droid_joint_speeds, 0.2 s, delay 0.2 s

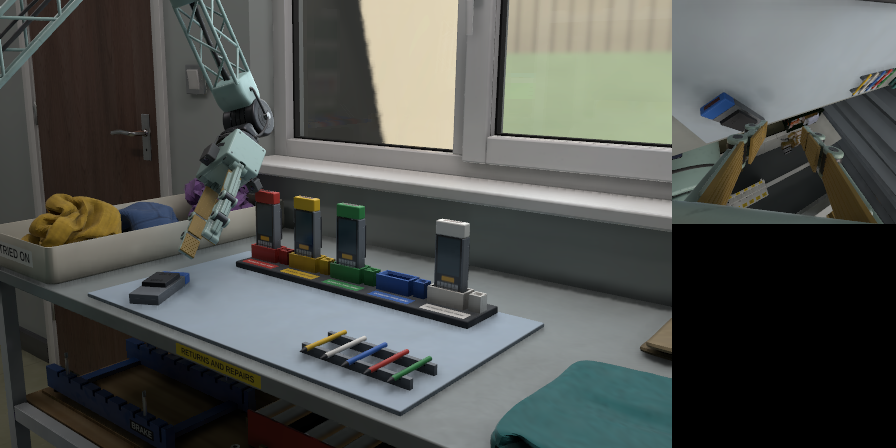R joints 20 39 118 -39 72 20, 418 -356 117, -72 -37 -59, 3 -86 51, 67. Torso joints 19. Base. Camera -414 -1410 439, 74 64 -22, 65 -76 0

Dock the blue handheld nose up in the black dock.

[-0.21, 0.14, 0.31, -0.07, -0.13, -0.81, 0.62, 0.000, 0.000, 0.000, 0.00]
